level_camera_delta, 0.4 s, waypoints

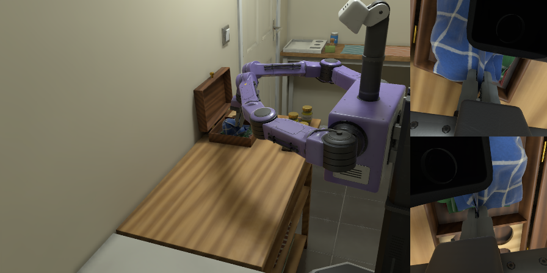R 129 748 1703, -22 98 0, -94 -21 26, 3. L 102 749 1605, -15 97 21, 94 21 -27, 9. Base. Camera 1642, -3 45 89, 100 7 0

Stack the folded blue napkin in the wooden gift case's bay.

R505498497500500500540 L506498498500499500540 B500500500
